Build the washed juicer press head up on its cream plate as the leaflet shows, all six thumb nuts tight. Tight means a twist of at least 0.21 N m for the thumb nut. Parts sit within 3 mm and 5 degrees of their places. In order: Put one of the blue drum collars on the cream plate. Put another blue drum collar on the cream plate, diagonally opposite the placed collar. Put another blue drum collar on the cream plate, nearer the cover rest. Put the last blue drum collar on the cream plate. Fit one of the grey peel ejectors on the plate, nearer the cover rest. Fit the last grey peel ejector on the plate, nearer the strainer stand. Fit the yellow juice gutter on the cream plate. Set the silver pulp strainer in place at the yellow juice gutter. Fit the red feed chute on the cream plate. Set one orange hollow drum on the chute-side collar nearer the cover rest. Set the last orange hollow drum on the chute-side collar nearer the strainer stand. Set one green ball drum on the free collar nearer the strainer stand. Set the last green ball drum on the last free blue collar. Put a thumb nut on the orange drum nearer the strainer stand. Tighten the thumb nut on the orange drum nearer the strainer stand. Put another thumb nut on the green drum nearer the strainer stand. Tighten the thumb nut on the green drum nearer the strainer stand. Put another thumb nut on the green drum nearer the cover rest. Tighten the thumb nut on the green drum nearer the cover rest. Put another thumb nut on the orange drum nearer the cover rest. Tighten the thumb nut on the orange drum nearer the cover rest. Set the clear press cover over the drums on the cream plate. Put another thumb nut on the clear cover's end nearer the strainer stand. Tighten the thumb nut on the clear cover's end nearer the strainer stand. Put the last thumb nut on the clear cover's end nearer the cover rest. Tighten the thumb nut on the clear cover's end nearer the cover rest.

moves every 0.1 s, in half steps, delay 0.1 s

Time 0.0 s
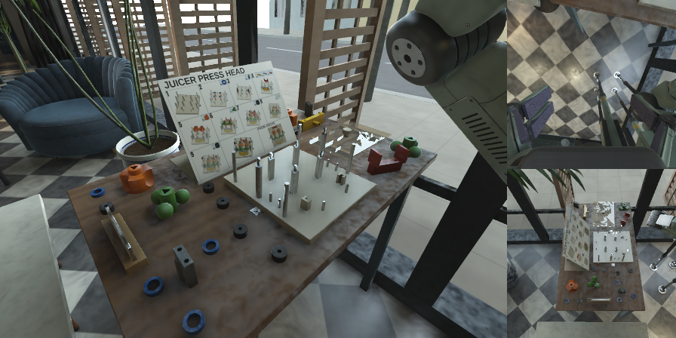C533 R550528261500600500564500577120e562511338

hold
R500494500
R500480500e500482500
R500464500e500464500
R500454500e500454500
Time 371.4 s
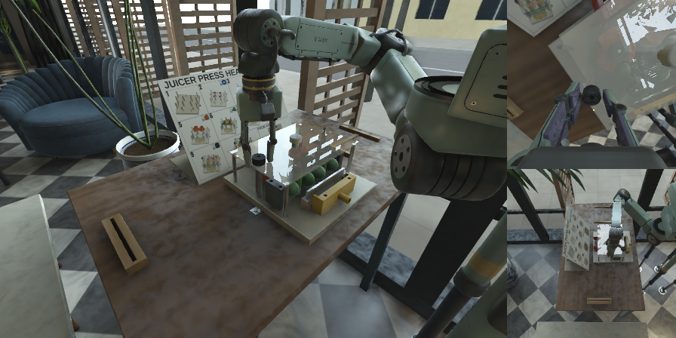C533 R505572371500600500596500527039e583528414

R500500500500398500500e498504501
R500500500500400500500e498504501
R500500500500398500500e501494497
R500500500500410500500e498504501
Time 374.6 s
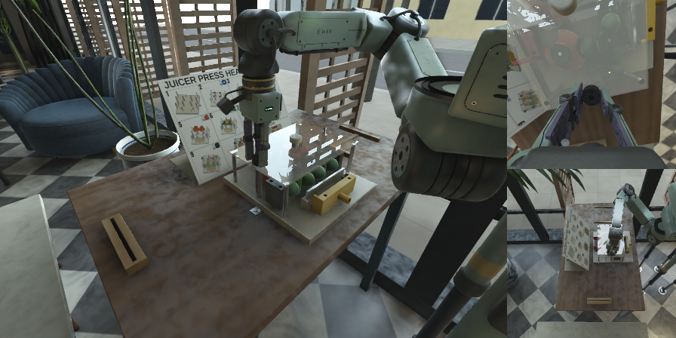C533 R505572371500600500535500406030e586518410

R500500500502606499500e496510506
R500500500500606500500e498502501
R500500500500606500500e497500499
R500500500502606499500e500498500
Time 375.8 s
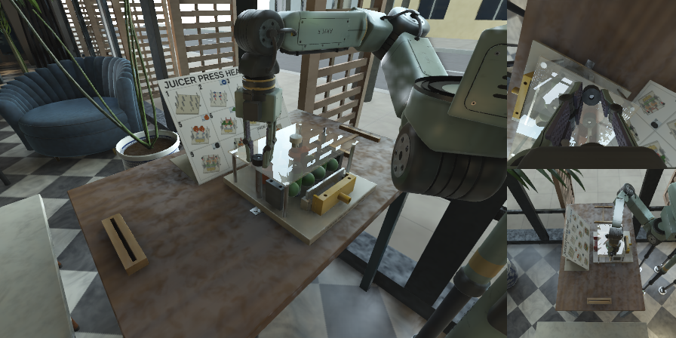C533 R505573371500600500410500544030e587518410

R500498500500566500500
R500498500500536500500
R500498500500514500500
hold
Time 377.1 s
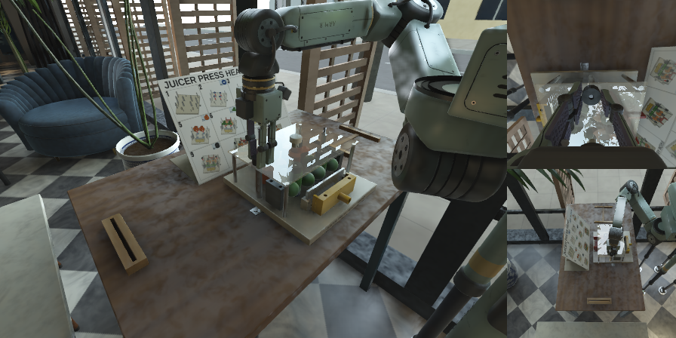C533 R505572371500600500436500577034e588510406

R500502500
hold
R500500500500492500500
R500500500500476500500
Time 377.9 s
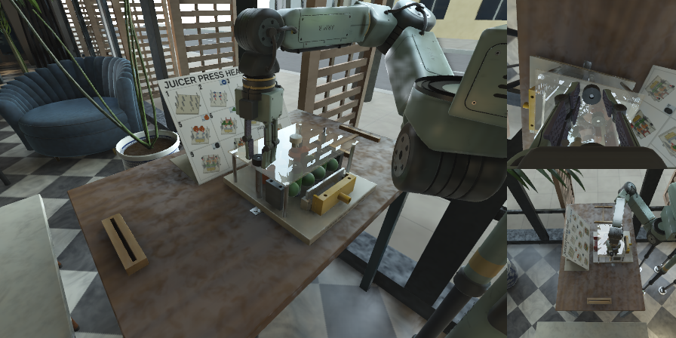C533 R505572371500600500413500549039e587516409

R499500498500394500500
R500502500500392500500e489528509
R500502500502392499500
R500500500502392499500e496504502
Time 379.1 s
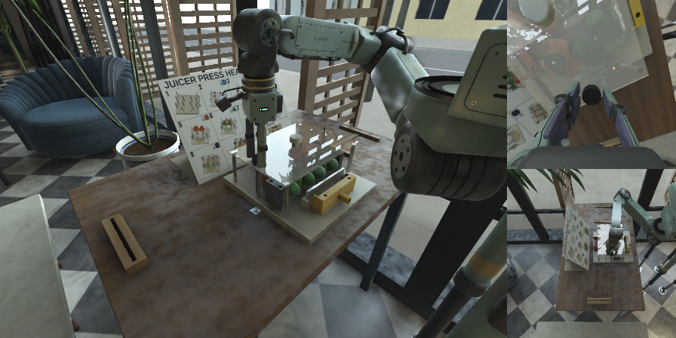C533 R505572371500600500532500405039e583527414

R500498500500394500500e498502501
R500500500500394500500e500500500
R500500500500394500500e500500500
R500500500500392500500e504496498
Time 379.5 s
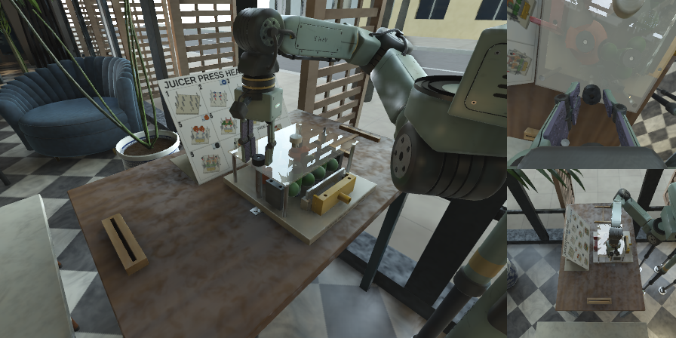C533 R505572371500600500590500457039e583528414

R500500500500394500500e500502500
R500500500500394500500e502498499
R500500500500410500500
R500502500500436500500e496506502
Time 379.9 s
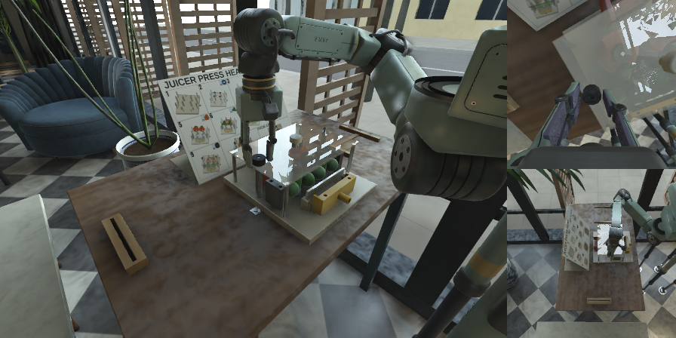C533 R505572371500600500594500535039e583527414

R500502500500462500500e501494497
R501500502502486499500
R502500499
hold
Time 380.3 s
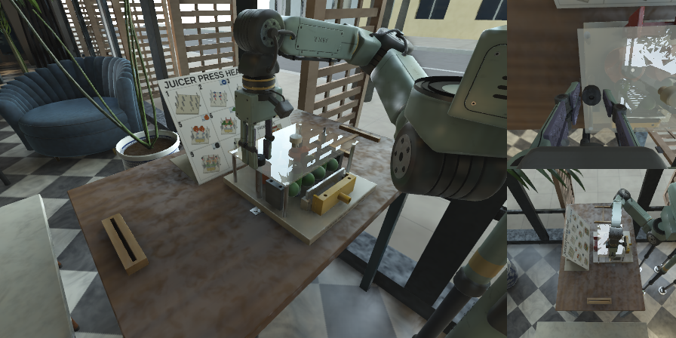C533 R505572371500600500578500563039e583528414

R500500500500500500481
hold
hold
hold
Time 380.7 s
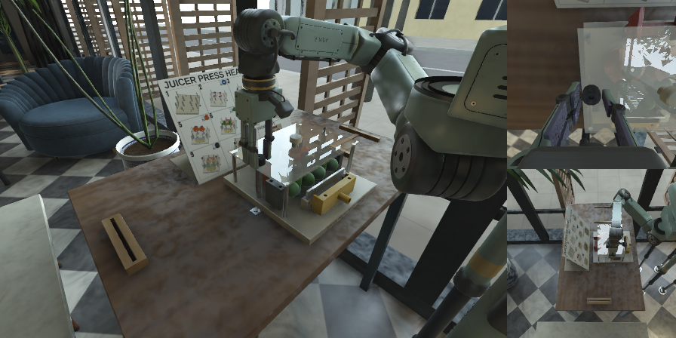C533 R505572371500600500577500563034e583528414

hold
hold
hold
hold
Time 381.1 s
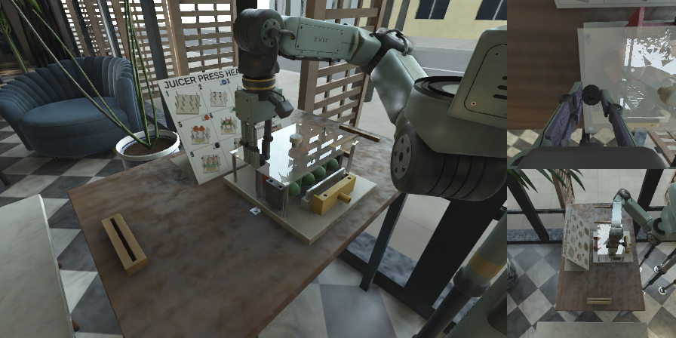C533 R505572371500600500578500563030e583528414

R500500500500510500500
R500500500500524500500
R500500500500550500500
R499500498500582500500
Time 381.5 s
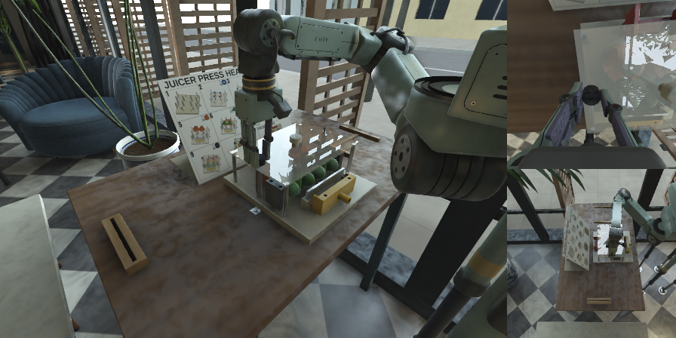C533 R505572371500600500583500556029e583526413

R500500500500600500500
R500500500500606500500e511466486
R500500500500606500500e503492497
R500500500500608500500e500500500
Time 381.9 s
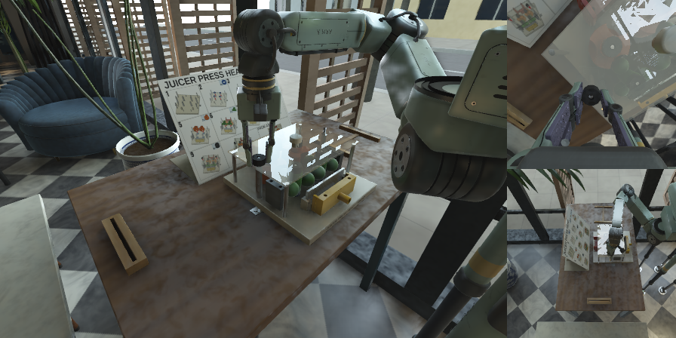C533 R505572371500600500600500491029e586518410

R499500498500606500500e497506503
R500500500500606500500e502496499
R500500500500608500500e502498499
R500500500500606500500e500500500
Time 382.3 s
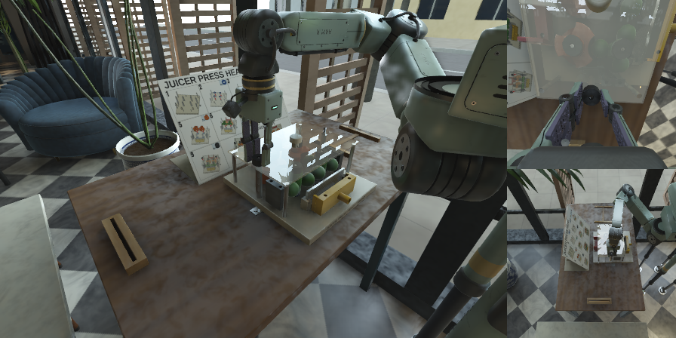C533 R505573371500600500562500421029e586518410

R500500500500606500500e501496497
R500500500500606500500e500500500
R500500500500606500500e501496497
R500500500500608500500e500500500
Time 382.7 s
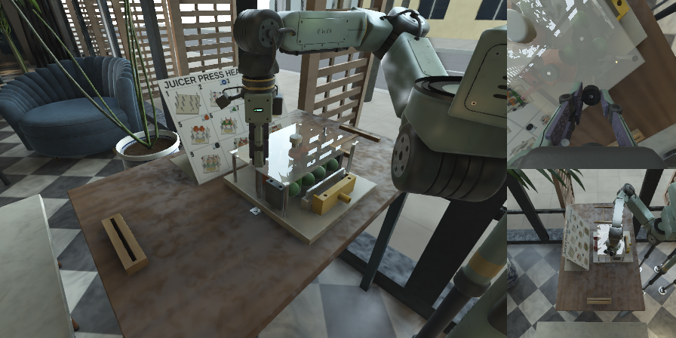C533 R505573371500600500487500401029e586518410

R500500500500606500500e500502500
R500500500502608499500e498500501
R500500500502606499500e497506503
R500500500500606500500e499504503
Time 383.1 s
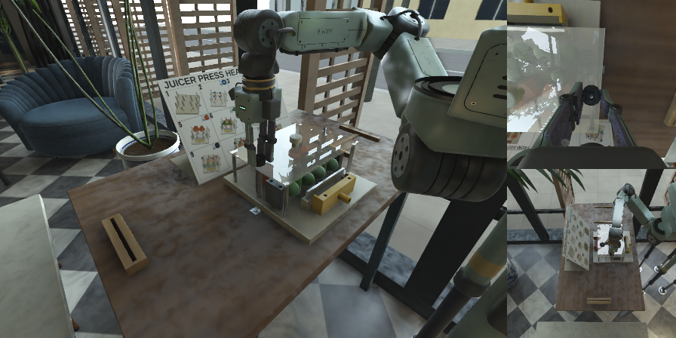C533 R505573371500600500419500441029e586518410

R500500500500606500500e499496498
R500500500500608500500e500500500
R500500500500608500500e503492497
R500500500500608500500
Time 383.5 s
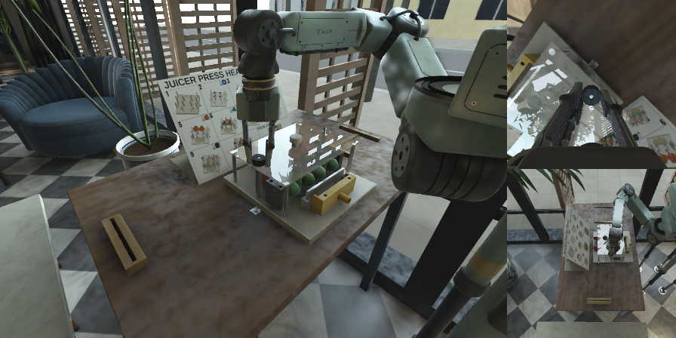C533 R505573371500600500401500517029e586518410

R500498500500592500500
R502498499500566500500e510468482
R502498499500536500500
R502498499500514500500
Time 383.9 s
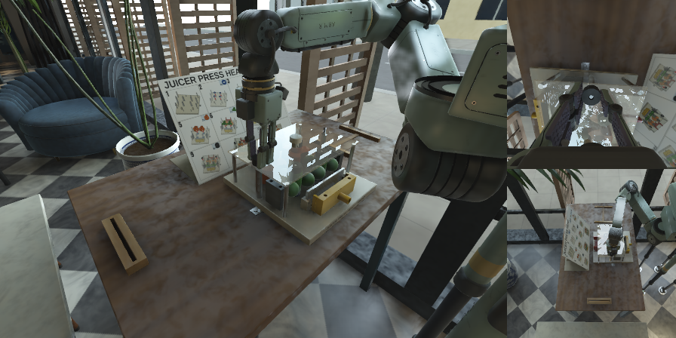C533 R505573371500600500433500574029e588511406

hold
hold
R502498499500500500510
hold
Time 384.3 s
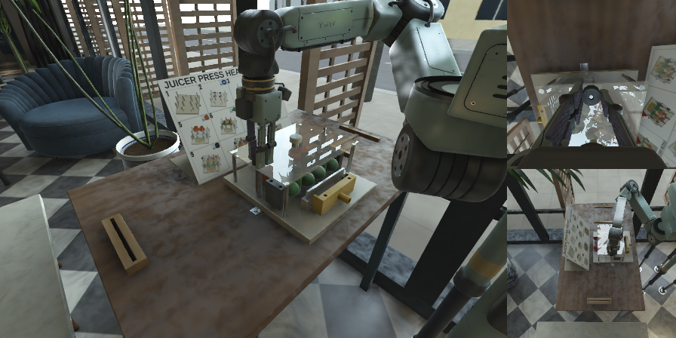C533 R505573371500600500438500578029e588510406

hold
R500500500500498500500
hold
hold
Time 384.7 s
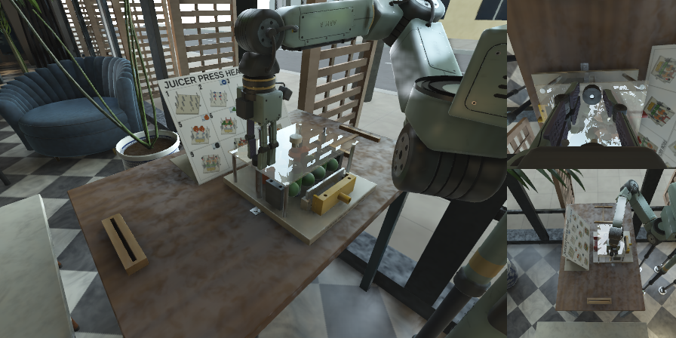C533 R505572371500600500438500578039e588510406

R500500500500492500500
R500500500500476500500
R500500500500448500500
R500500500500418500500
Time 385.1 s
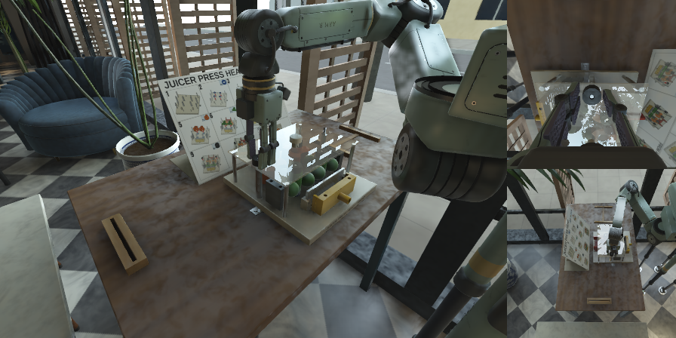C533 R505573371500600500432500573039e588511406

R500500500500400500500e484558527
R498500501500392500500
R498500501500392500500
R500500500500390500500e483542515
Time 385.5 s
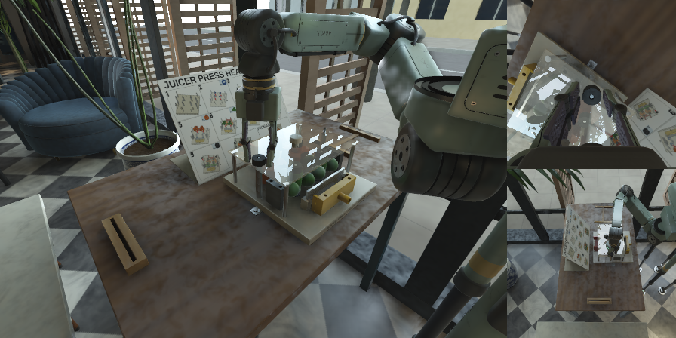C533 R505572371500600500401500512039e585522412

R500500500502392499500e490518507
R500502500502390499500e497496499
R502500499500392500500e500500500
R502500499500392500500e502498499
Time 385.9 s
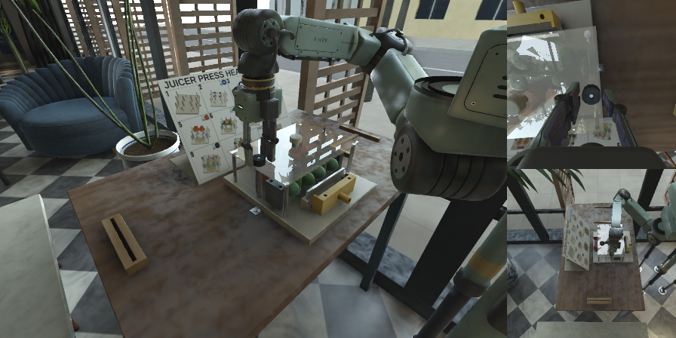C533 R505573371500600500424500435039e583527413

R500500500500392500500e496508502
R500500500500394500500e498504501
R500500500500392500500e500500500
R500500500500392500500e500500500
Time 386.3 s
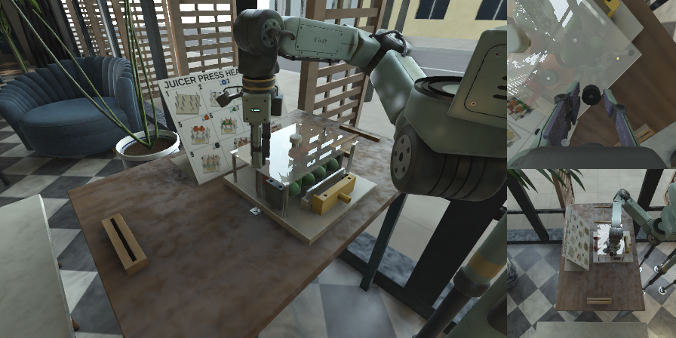C533 R505572371500600500495500400039e583528414

R500500500499392498500e502496499
R500500500499390498500e498500501
R500500500500392500500e502498499
R500500500500392500500e502498499
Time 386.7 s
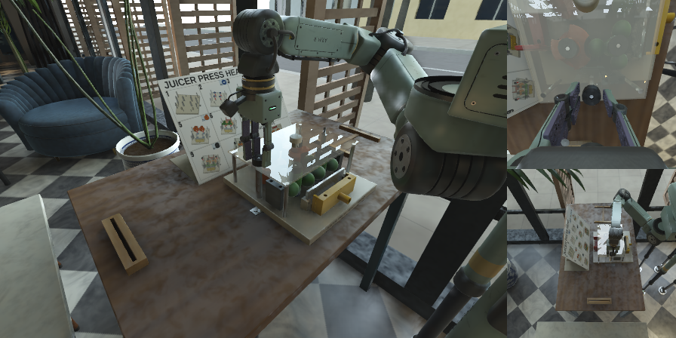C533 R505572371500600500569500428039e583528414

R500500500500390500500e500502500
R500500500500390500500e502496499
R500500500500392500500e500500500
R500500500500390500500e502496499
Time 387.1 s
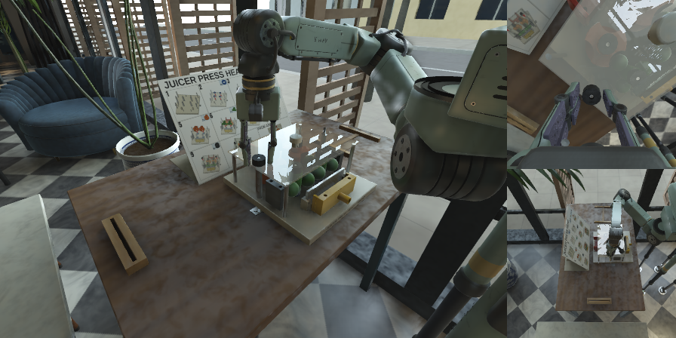C533 R505573371500600500600500500039e583527414

R500500500500406500500
R500502500500436500500e496508502
R500502500500462500500e501496497
hold
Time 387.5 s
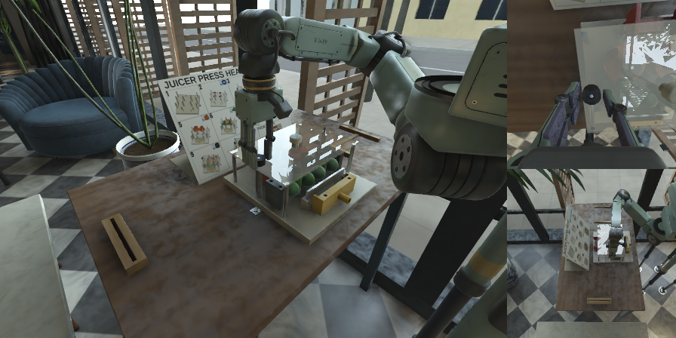C533 R505573371500600500578500563039e583529414

R500500500
hold
R500500500500500500481
hold
hold
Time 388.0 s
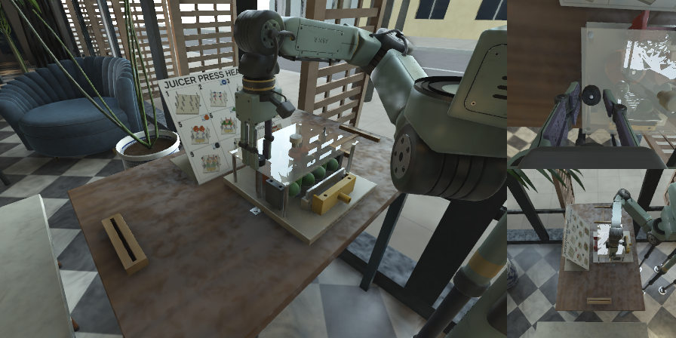C533 R505573371500600500574500568039e583528414

hold
hold
hold
hold
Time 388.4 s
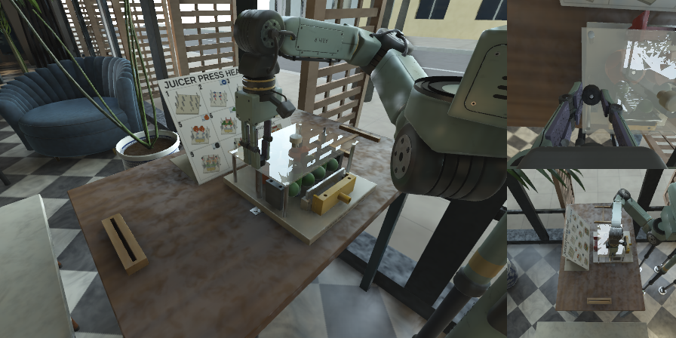C533 R505573371500600500574500568030e583528414

hold
R500500500500510500500
R500500500500524500500
R500500500500550500500
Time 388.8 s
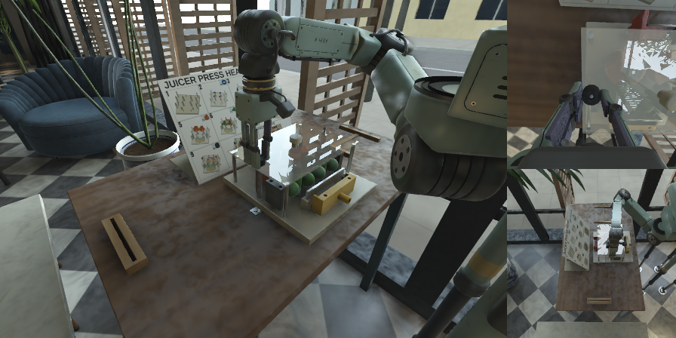C533 R505573371500600500575500566029e583527414

R500500500500580500500
R500500500500598500500e519444478
R500500500500604500500e511466486
R500500500500606500500e506484493
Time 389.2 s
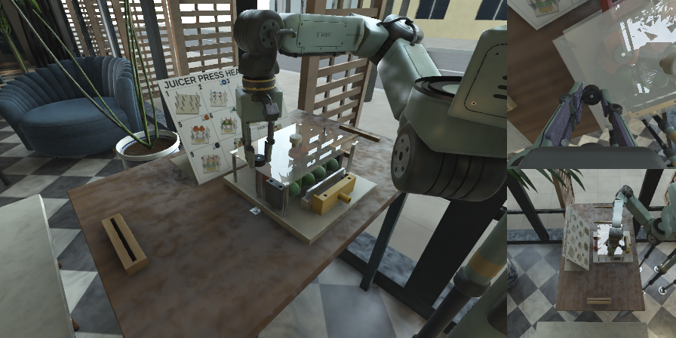C533 R505573371500600500598500518029e586519411

R500500500500604500500e500500500
R500500500500604500500e501502502
R500500500500604500500e502498499
R500500500500606500500e501502502
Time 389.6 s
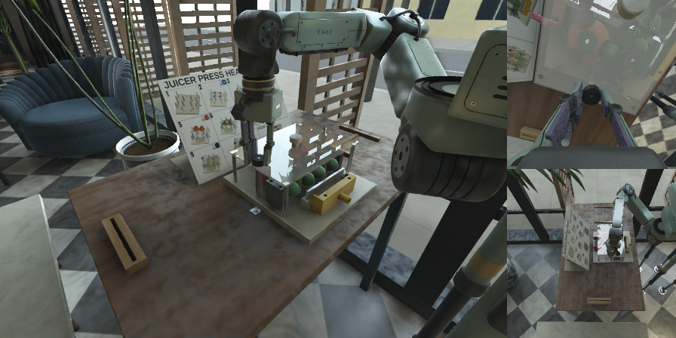C533 R505573371500600500582500443029e586518410

R500500500500606500500e502498499
R500500500500604500500e500500500
R500500500500604500500e496512506
R500500500500604500500e499504503
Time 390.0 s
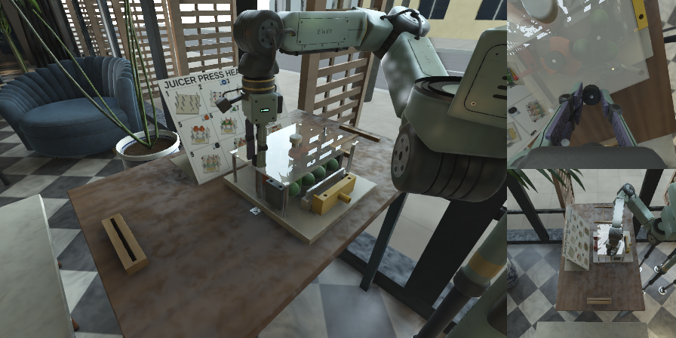C533 R505573371500600500517500401029e586517410

R500500500500606500500e498502501
R500500500500604500500e500502500
R500500500500604500500e499498498
R500500500500604500500e498502501
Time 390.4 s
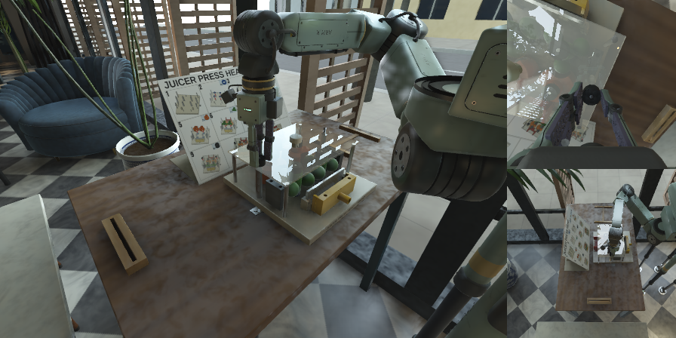C533 R505573371500600500442500419029e586519410

R500500500500606500500e499496498
R500500500500604500500e500500500
R500500500500608500500e500500500
R500500500500596500500e498504501
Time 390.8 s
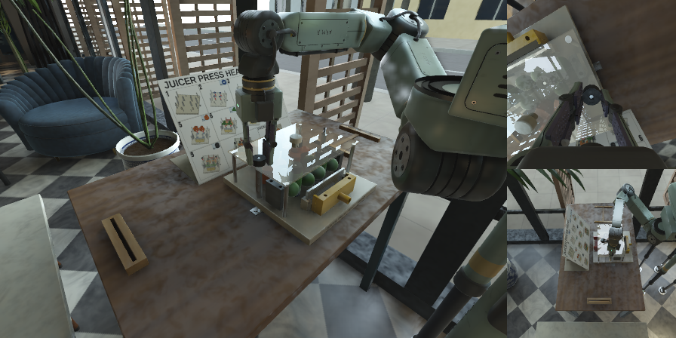C533 R505573371500600500402500481030e586519410

R502500499500568500500
R502500499500538500500
R501500497499518498500
hold
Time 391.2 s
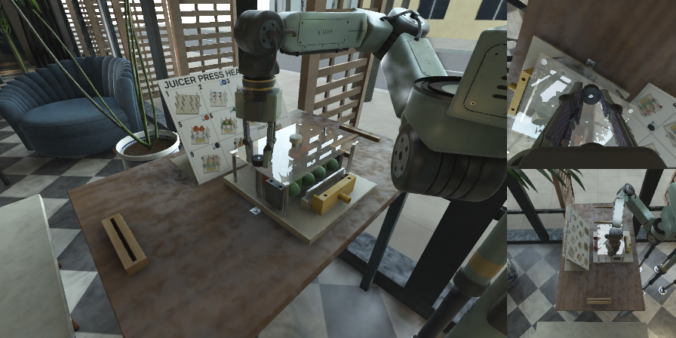C533 R505573372500600501405499532029e587517410

hold
R500500496498516501500
R500500496498530501500e504488494
R500500496500538500500
